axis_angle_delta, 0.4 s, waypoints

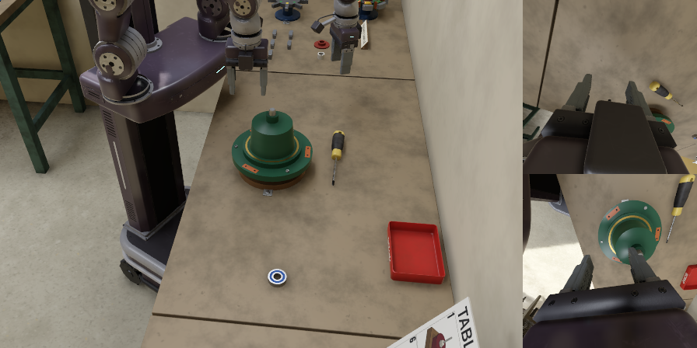R 345 -56 231, -1 0 -100, 85 53 0, 64. L 407 303 147, -1 0 -100, 76 -64 -1, 64. Base. Camera 1015 -925 944, -44 60 -67, 81 58 -1

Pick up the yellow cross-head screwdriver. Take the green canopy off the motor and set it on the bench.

right position: 5.3 0.3 -0.5; rotation: -0.01 0.01 -1.00 30.3
left position: 4.5 -8.3 -1.8; rotation: -0.01 -0.02 1.00 24.7
base: 0.0 0.0 0.0
